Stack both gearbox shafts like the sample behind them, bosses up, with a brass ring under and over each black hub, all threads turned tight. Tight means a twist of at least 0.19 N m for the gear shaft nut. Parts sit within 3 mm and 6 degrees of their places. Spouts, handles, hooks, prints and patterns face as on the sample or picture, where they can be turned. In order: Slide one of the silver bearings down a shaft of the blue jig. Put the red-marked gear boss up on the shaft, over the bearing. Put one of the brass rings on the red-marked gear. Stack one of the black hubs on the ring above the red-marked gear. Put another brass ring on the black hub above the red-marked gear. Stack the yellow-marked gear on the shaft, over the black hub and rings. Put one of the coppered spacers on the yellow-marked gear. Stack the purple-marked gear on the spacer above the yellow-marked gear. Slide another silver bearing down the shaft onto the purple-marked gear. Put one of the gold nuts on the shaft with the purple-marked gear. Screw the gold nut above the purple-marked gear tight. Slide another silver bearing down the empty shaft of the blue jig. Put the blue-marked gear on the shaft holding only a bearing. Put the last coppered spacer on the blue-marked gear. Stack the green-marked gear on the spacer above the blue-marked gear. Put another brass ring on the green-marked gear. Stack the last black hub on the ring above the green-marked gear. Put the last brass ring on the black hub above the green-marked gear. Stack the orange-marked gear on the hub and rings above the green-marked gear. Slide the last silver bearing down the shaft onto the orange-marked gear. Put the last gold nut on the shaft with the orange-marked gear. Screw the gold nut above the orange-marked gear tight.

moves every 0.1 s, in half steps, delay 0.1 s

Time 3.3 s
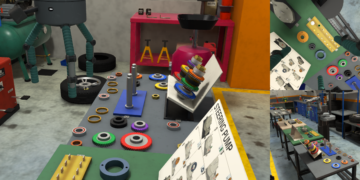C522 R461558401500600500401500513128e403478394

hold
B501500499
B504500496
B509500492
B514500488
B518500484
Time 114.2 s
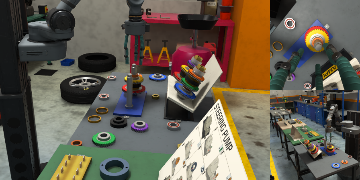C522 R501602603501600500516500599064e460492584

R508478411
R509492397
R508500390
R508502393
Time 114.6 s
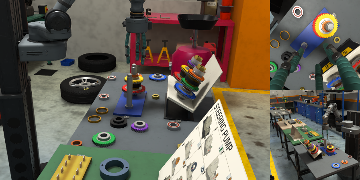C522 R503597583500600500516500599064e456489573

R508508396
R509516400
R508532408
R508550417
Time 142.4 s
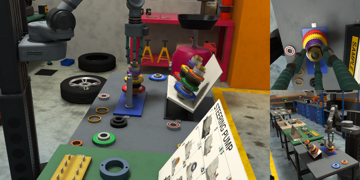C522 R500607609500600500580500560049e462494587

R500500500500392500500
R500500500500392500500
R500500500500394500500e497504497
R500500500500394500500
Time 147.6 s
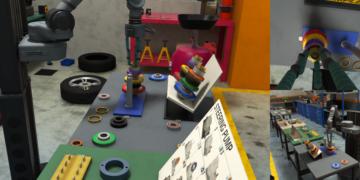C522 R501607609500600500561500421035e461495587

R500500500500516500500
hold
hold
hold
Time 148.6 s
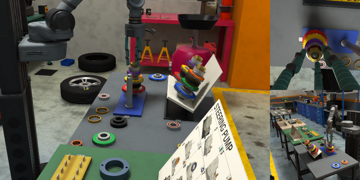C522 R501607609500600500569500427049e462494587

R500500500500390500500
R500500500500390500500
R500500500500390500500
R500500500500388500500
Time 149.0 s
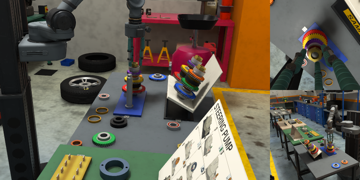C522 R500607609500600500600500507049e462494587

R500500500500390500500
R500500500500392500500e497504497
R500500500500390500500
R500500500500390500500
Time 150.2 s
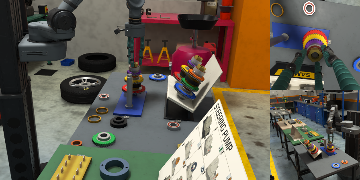C522 R501607609500600500424500565049e462494588

R499500498500402500500e496504495
R500500500500420500477
R500500500500454500500
R501502502500490500500
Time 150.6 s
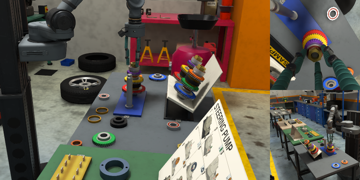C522 R500607608500600500400500500049e462494587

R501502502500530500500
R500500500500562500500
R500500500500588500500
R500500500500604500500
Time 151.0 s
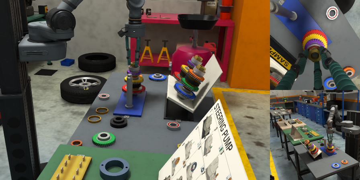C522 R501607609500600500401500516035e462494587

R500500500500610500500
R500500500500612500500
R498500501500612500500
R498500501500610500500e499506498
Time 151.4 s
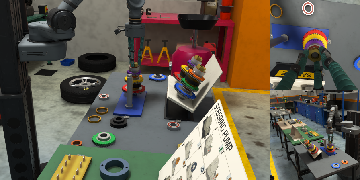C522 R501607609500600500442500581035e462494588

R498500501500610500500
R498500501500610500500
R498500501500610500500
R498500501500612500500
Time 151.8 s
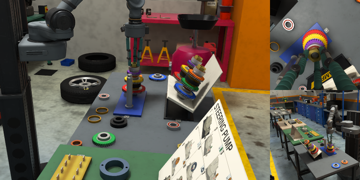C522 R501607609500600500519501598035e462494587

R498500501500612500500
R498500501500610500500
R498500501500612500500
R498500501500610500500e497508497
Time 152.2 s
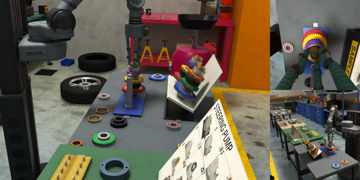C522 R501607609500600500585501553035e462494588

R500500500500612500500
R500500500500612500500
R500500500500610500500
R500500500500608500500
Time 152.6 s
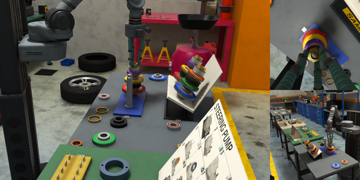C522 R501607609499600500596500474035e462495587

R500500500500596500500
R500500500500580500514
R500500500500548500500
R500498500
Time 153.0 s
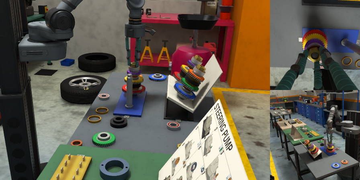C522 R501607609500600500552500415040e462495587

hold
hold
hold
R500500500500468500500
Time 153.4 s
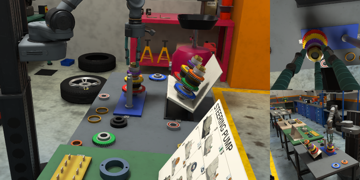C522 R501607609500600500550500413049e462495587

R500500500500434500500
R500500500500410500500
R500500500500396500500
R500500500500392500500
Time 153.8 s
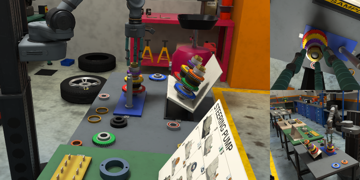C522 R501607609500600500586500449049e462494587

R500500500500390500500
R500500500500390500500e499504498
R500500500500390500500
R500500500500390500500
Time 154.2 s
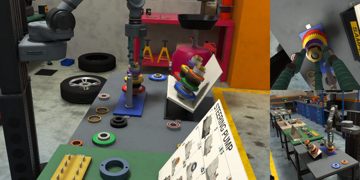C522 R501607609500600500596501527049e462494587

R500500500500388500500
R500500500500388500500
R500500500500390500500
R500500500500390500500
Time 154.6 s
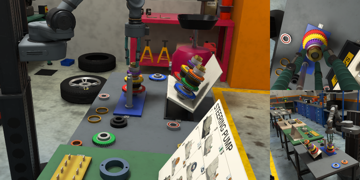C522 R501607609500600500545500589049e462494587

R500500500500390500500
R500500500500390500500
R500500500500390500500e497504497
R500500500500390500500
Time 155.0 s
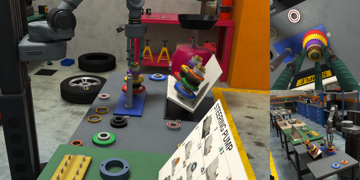C522 R500607609500600500466500594049e462494588

R500500500498390501500
R500500500498390501500
R500500500500392500500
R500500500500404500500
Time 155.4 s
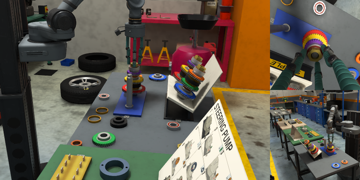C522 R501607609500600500408500540049e462494588

R500500500500420500477
R500502500500452500500
R500502500500488500500
R500502500500526500500
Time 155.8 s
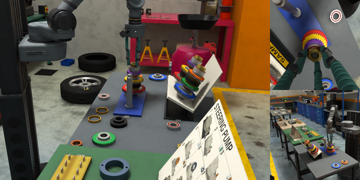C522 R501607609500600500400500493038e462494588

R500500500500558500500
R500500500500582500500
R500500500500594500500e496506495
R500500500500598500500
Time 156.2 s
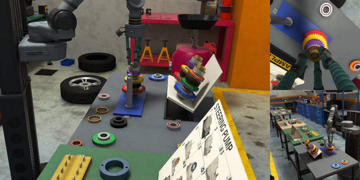C522 R501607609500600500408500538035e462494588

R500500500500598500500
R500500500500598500500
R500500500500598500500
R500500500500600500500
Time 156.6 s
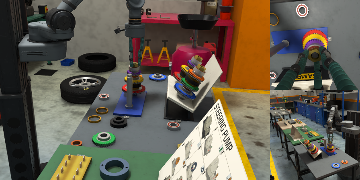C522 R501607609500600500456500590035e462494587

R500500500500600500500
R500500500500600500500
R500500500500600500500
R500500500500598500500
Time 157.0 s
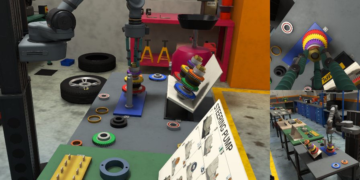C522 R501607609500600499528501596035e462494588

R500500500500596500500
R500500500500588500500e496504495
R500500500500572500500
R500500500500542500500
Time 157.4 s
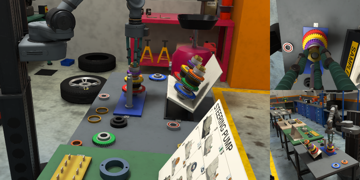C522 R501607609500600500582501557035e462495587

hold
hold
hold
R500500500500546500500
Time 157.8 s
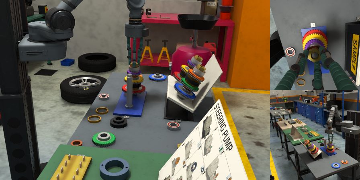C522 R501607609500600500588501547035e462495587

R500502500500584500500
R500500500500564500500
hold
hold
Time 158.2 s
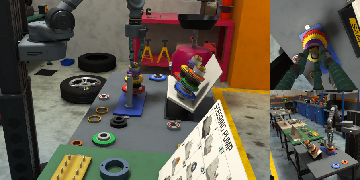C522 R501608609499600500600501508035e462495587

hold
R500500500500546500500
R498502501500584500500
R498500501500564500500
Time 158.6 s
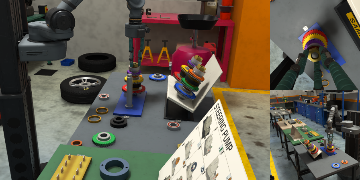C522 R501608609500600500599500486035e462495587

hold
R498500501500504500500
hold
hold
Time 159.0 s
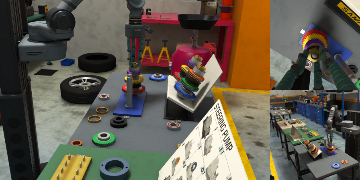C522 R501608609499600500595500467035e462495587

R498500501500544500500
R498502501500582500500
R498500501500564500500
R498500501500526500500
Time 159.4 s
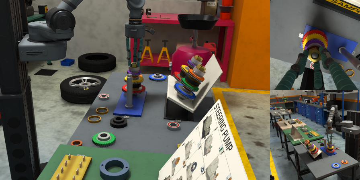C522 R501608609500600500578500437035e462495587

hold
hold
R498500501500502500514
R498500501500498500500
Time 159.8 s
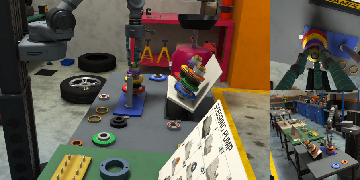C522 R501608609499600500574500433037e462494587

R500498500499470498500
R502498499499440498500e496506498
R500500500500418500500
R500500500501404502500
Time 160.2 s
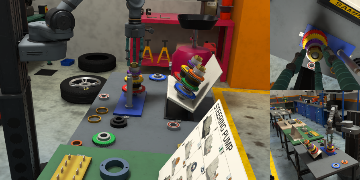C522 R500607609500600499591500458049e462495587

R501500502500396500500
R500500500500396500500
R499500498500396500500
R500500497500396500500
